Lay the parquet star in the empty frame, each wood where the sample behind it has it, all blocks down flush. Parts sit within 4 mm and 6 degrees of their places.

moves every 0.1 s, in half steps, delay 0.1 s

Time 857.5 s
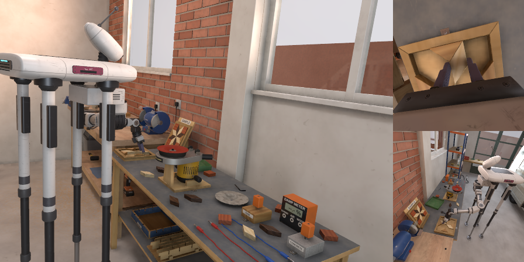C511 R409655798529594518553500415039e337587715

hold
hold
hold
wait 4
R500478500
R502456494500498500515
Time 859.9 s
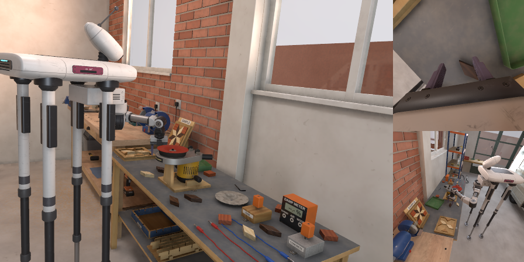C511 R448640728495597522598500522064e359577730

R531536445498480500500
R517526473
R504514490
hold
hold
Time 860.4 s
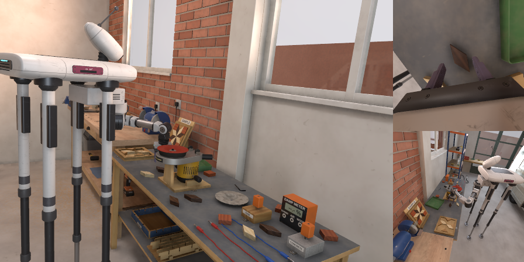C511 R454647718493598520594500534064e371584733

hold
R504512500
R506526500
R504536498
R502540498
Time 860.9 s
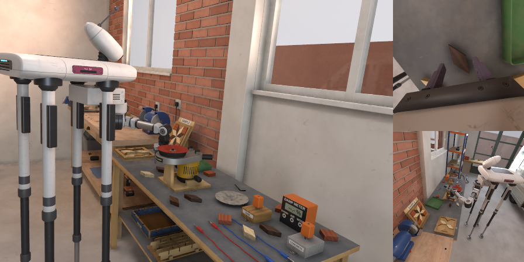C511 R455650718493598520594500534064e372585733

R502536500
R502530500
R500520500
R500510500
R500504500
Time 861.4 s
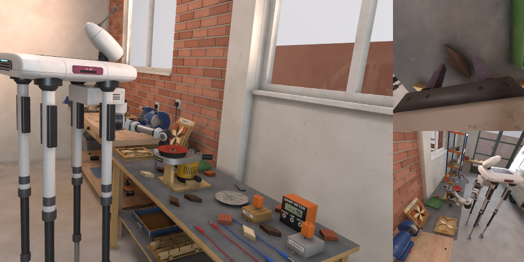C511 R455658718493598520594500534064e372589733

hold
hold
R500500500498500500464
hold
hold
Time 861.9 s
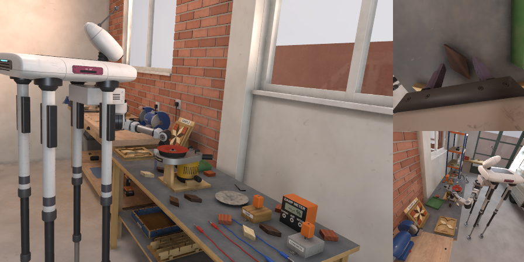C511 R455658718493598519594500534064e372589732

hold
hold
hold
hold
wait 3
R500478500
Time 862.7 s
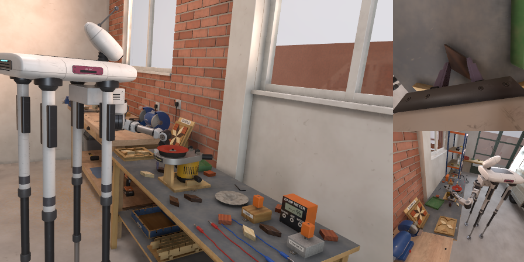C511 R455658718493598519594500534039e372589732

R496454506e492482502
R475436529500498500500e460468496
R451432558e435464485
R434442579500496500500e413458476
R426456591500494500500e413464468
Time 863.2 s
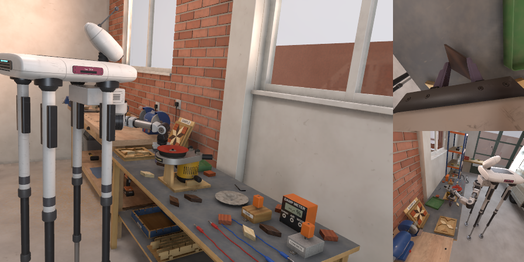C511 R450646724493598519594500535039e365583731

R421466594500494500500
R421470596500494500500
R421476596502492500500
R419480598502492500500
R419488598502492500500
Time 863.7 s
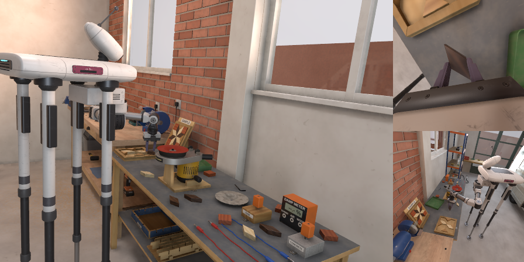C511 R429637749492598518592500540039e344576722

R419494598500492500500
R419500600500492500500
R419506600502492500500
R419512598502492500500
R419516598502492500500
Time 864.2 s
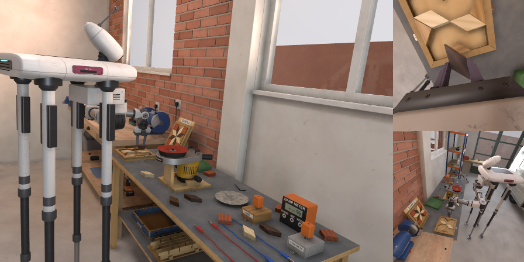C511 R407636775491598518589500547039e336574716

R421522598502494500500
R425528595502494500500
R440538579
R457542556
R479532529
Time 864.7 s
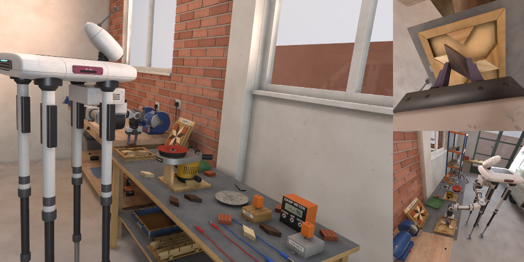C511 R387642799490598517586500552039e338577717

R496518510
R502506500500498500500
R502502500
R500502500500500500500
hold
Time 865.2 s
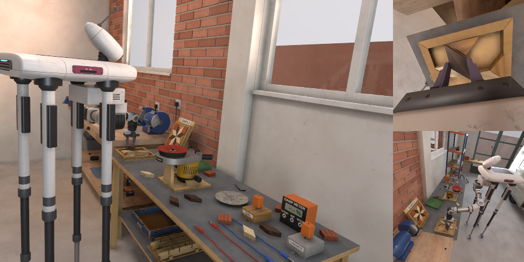C511 R384647803490598518585500552039e339579718

hold
hold
R502506500
R504512500e504514502
R504518500
R502522500
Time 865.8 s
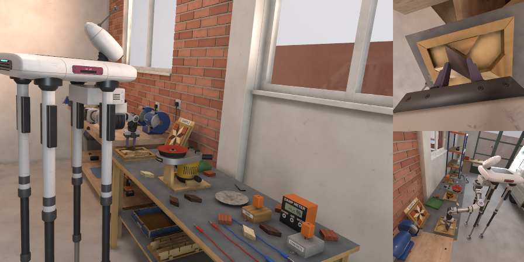C511 R385648803490598518586500552039e339580718

R500522498
R500520498
R500514500
R500508500498502500510
R500502500
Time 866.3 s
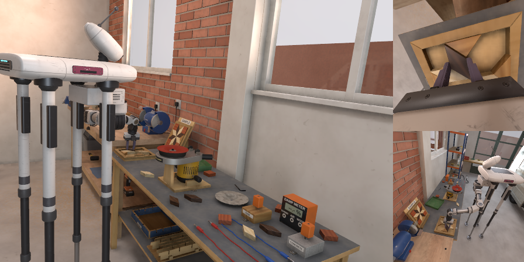C511 R385654803490598518586500552039e340583718

R500500500500500500500
hold
hold
hold
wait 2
R500474500
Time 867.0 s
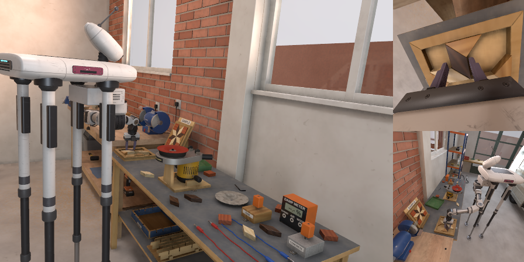C511 R385654803490598517586500551049e340583718

R508448496500502500515
R539434478500510500500
R576438458500518500500
R599446443500526502500
R607456433500532502500
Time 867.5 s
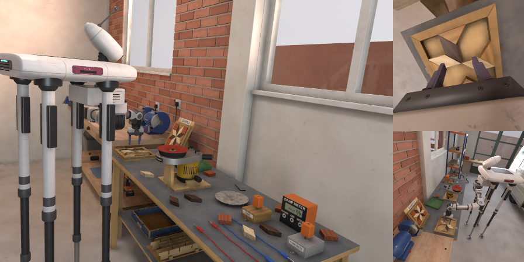C511 R396640797491598519590500543064e339577719

R608460429500536500500
R606462427498538500500
R604464425498540500500
R604464421498542500500
R598462417500546500500e533490520
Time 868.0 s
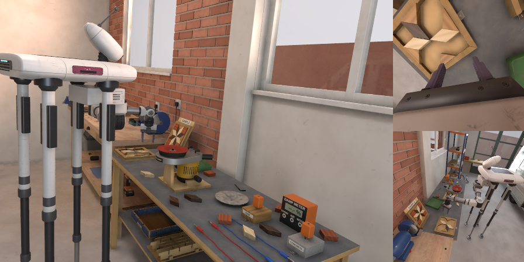C511 R424630778497598520599501511064e344571722

R596464415500548498500e535492520
R594464412498550498500
R593464408498550500500
R589464404498552500500
R587464404500554500500
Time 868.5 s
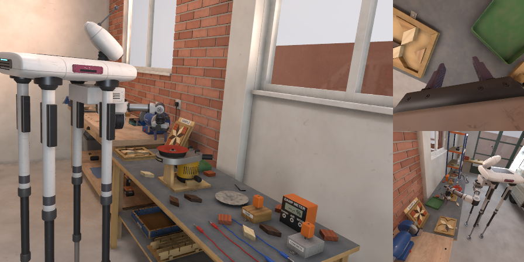C511 R449620754506598519594501466064e354567728

R583462402500554500500
R579464398498554500500
R577464396498556498500
R575464393498556498500e571494517
R571464389500558500500
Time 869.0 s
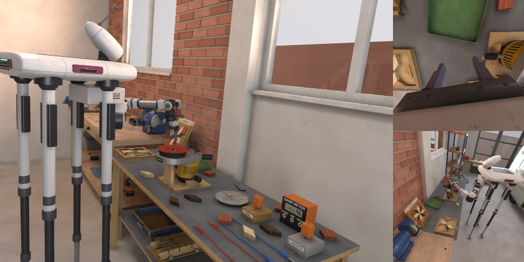C511 R471610727515598514566500425064e371561733

R567466387500558500500
R564468385498558500500
R560472383498558500500
R558476381498558498500
R554482378498558498500
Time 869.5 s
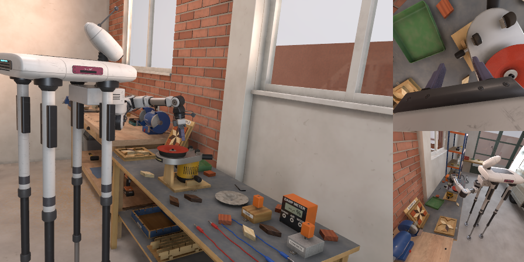C511 R488602696520598504518500402064e394558736

R552486376498556500500
R548490374500556500500
R544496372500554500500e612502469
R538504372498554500500e608508463
R534522375498550500500e602516459
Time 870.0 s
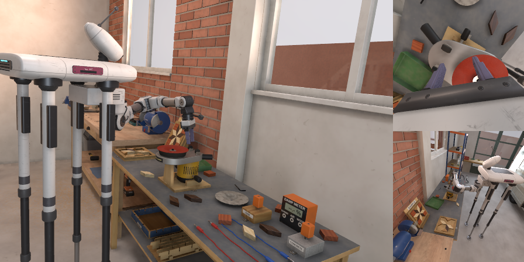C511 R501599663519598494467500405064e423555730

R530542379498546498500
R523566389498538498500
R519584401498532500500
R516598413498528500500
R514604421500524498500
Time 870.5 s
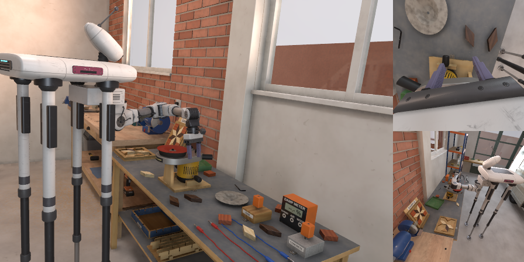C511 R507615633515598487435499424064e447562718

R510608424500520498500
R507608430498518500500
R506596448498514500500
R504578468e519550475
R501546486500502498500e509530486
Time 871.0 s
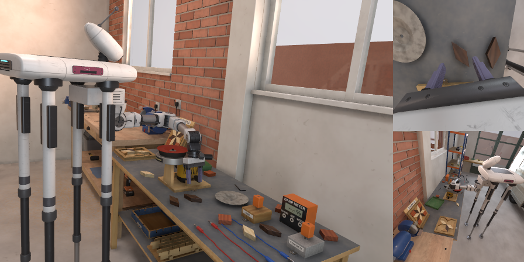C511 R510642615513598484423499436064e461575707

R500518496
R500502500
hold
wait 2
R500500500e502484500
Re506458496
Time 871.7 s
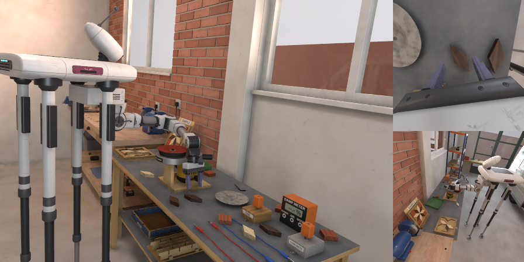C511 R510646614513598484423500436064e462579705

hold
Re509430488
R498502500e509412484
Re509414476
Re505448482
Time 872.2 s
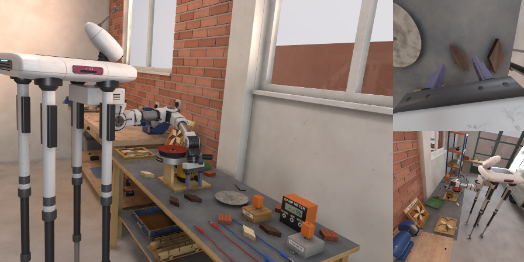C511 R510646614514598484423500436064e464564703

hold
hold
hold
R500512500
R500528498500500502500
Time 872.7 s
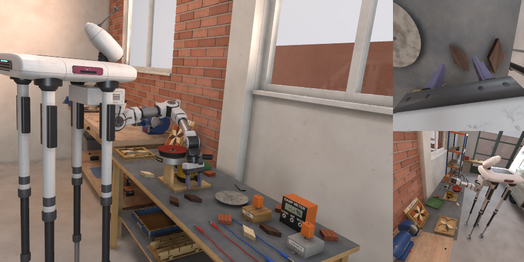C511 R510646614513598484423500436064e464557701

R498538496
R498542498
R498538498
R500530500
R500520500
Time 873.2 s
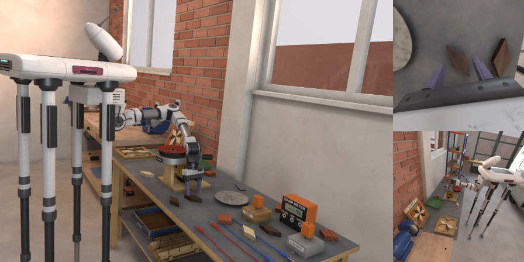C511 R509655614512598484423499437064e466563699

R500512500
hold
hold
R500500500500500500464
hold
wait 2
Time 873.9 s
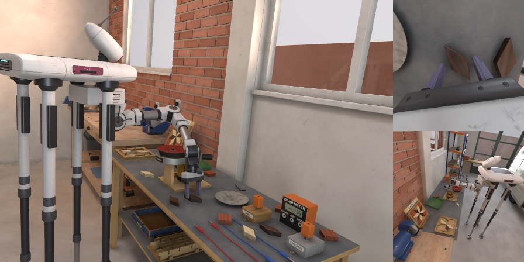C511 R509658614513598484423500437064e467565699

hold
hold
hold
hold
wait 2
R500474500
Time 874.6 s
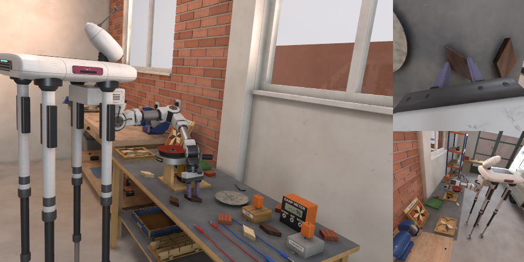C511 R509658614513598484423500437039e467565699

R500444502
R500410508500498500500
R499386514500496500500
R497374524500494500500
R496374532500492500500
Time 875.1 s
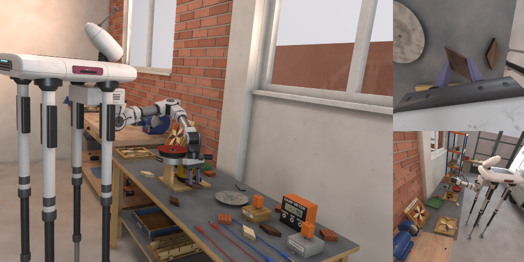C511 R509637616513598484424500435039e463555702

R496376538500490500500e453448530
R494376542500488502500e452470536
R494380550500486502500e454484536
R493384560500482500500e454494536
R488400578502474500500e440486541
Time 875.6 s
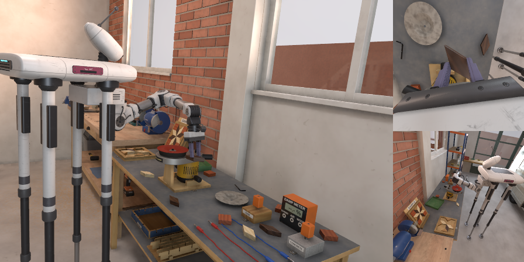C511 R508604627515598485432499427039e450543711

R483422595502466500500e428484545
R479452611500458500500e423510552
R474480619500452500500e415520554
R470502625500446502500e406512548
R466512625502442502500e400500539
